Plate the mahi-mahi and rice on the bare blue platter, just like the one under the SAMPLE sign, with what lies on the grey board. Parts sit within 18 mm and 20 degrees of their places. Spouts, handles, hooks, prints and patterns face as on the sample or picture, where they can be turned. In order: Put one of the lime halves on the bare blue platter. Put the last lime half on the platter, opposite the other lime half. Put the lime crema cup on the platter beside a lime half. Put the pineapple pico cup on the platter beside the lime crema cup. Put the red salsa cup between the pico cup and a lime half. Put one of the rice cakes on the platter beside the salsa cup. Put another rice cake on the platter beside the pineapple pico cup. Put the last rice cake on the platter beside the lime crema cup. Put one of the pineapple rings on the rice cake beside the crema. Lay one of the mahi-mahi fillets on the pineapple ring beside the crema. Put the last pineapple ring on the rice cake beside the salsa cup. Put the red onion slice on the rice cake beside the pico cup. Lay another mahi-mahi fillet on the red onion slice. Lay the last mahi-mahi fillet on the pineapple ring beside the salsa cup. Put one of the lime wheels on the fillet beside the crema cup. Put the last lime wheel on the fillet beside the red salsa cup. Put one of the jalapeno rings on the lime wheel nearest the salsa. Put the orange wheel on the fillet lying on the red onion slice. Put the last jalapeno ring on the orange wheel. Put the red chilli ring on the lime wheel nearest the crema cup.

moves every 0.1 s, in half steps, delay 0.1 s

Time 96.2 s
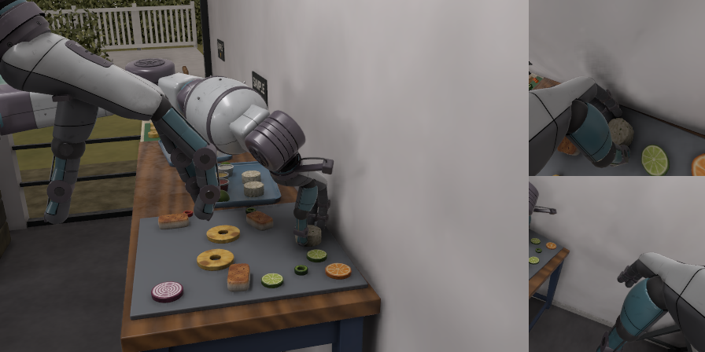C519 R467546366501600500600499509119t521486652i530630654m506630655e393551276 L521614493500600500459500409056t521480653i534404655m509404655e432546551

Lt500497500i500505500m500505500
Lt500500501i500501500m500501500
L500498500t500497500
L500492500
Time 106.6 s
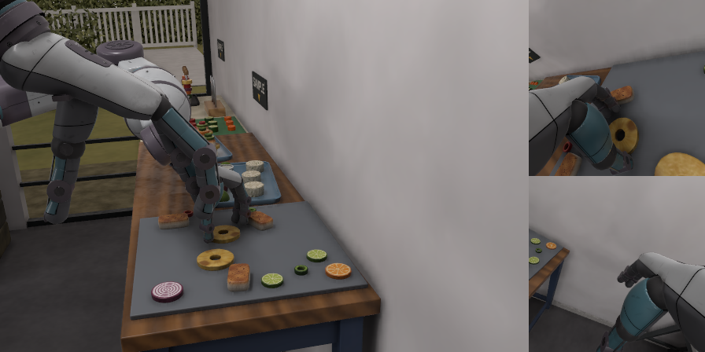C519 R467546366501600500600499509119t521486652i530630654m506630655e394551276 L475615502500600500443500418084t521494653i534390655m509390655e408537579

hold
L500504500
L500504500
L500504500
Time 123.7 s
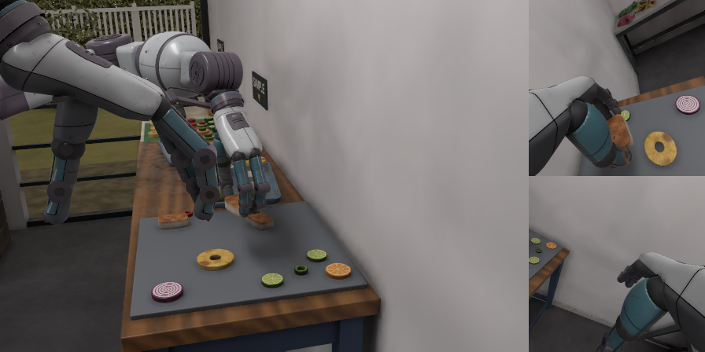C519 R467546366501600500600499509119t521486652i530630654m506630655e392550276 L486587476500600499445501583065t522484653i534400654m509399655e402533583

L500500574502460500500e446492534
L502500575502460500500e446488532
L502498573502462498500
L502500573502462498500
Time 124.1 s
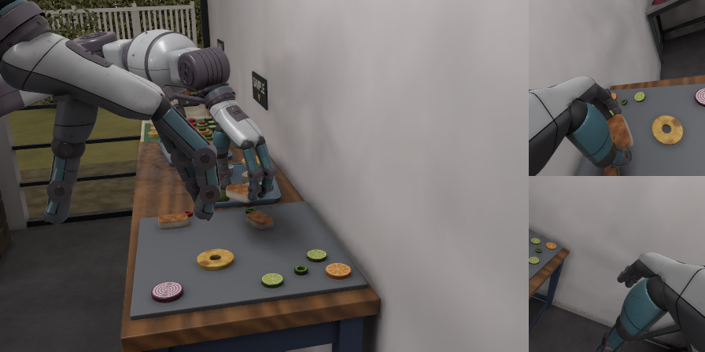C519 R467546366501600500600499509119t521486652i530630654m506630655e392549276 L487587491500600499423501564065t522484653i534400654m509399655e390531591

L500502574500462500500
L502500575500462500500
L502500575502462500500e459500519
L502500573502462500500e463498516
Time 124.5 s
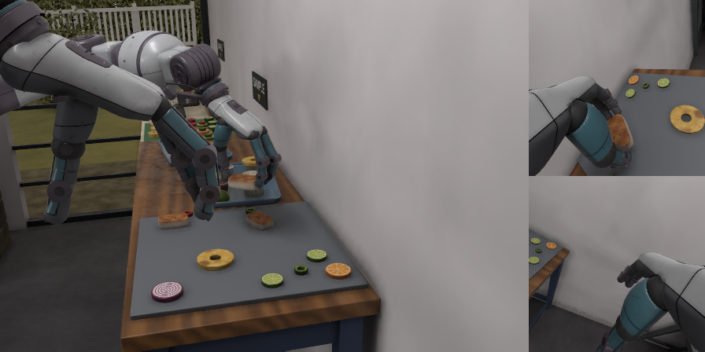C519 R467546366501600500600499509119t521486652i530630654m506630655e392549276 L487587507501600499408501540065t522484653i534400654m509399655e380533596

L501498571502462500500e466498514
L500500574502460502500
L502500573502460500500
L502498573502462500500
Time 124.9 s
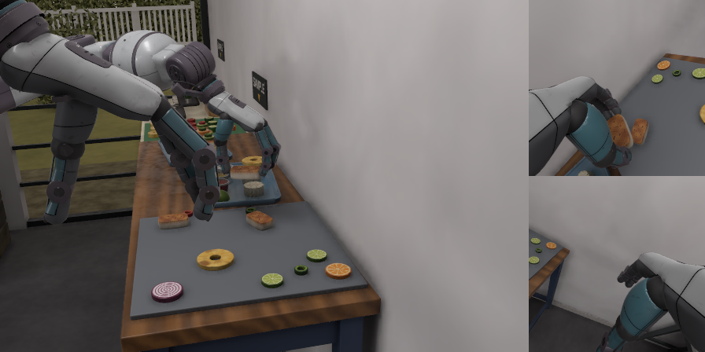C519 R467546366501600500600499509119t521486652i530630654m506630655e392550276 L487587523501600499401501512065t522484653i534400654m509399655e372533600

L502500573502462500500
L502500573502462500500e481500506
L502500573502462500500e481498506
L502498573502462500500e485502505
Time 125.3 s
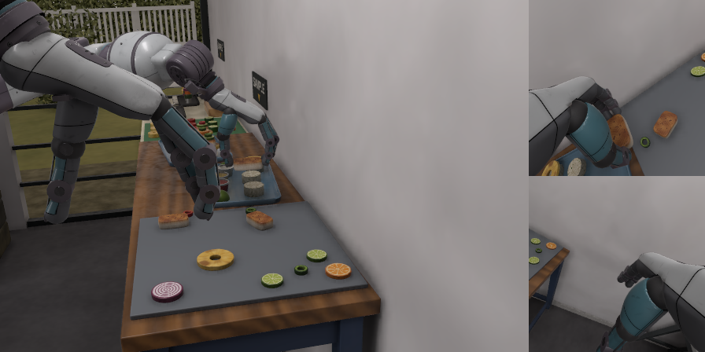C519 R467546366501600500600499509119t521486652i530630654m506630655e392549276 L487587539501600499401501484065t522484653i534400654m509399655e367535602

L502500573500462500500e487504505
L502500573502462500500e492498502
L502500573502462502500
L502498573502462502500
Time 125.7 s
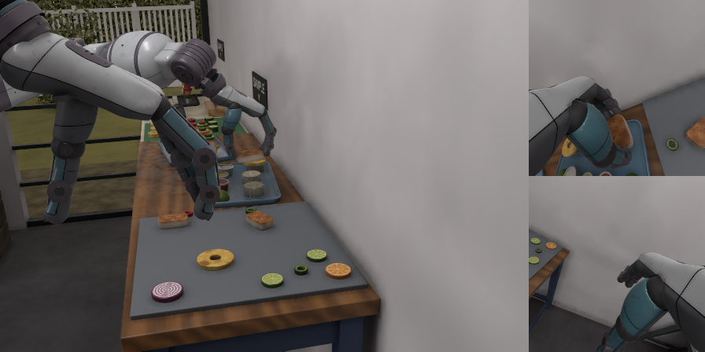C519 R467546366501600500600499509119t521486652i530630654m506630655e392549276 L488587555501600500410501457065t522484653i534400654m509399655e364535603

L502498573502460500500
L502500573502460500500
L502500573502462500500
L502500573502462502500e509492496
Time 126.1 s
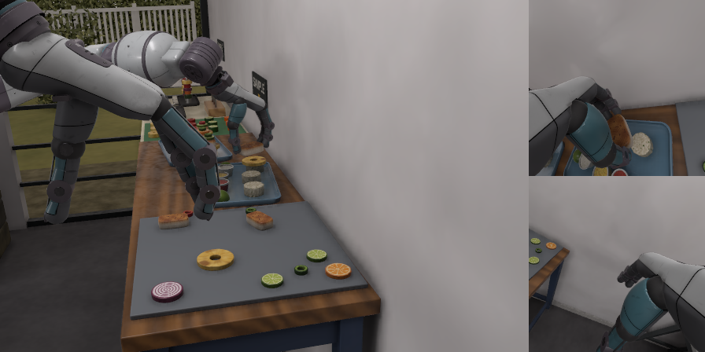C519 R467546366501600500600499509119t521486652i530630654m506630655e392549276 L488587571501600500426501433065t522484653i534400654m509399655e363536603

L502500573500462502500e509490496
L504498573502462500500e511492495
L502500573502462500500
L502502573502462502500
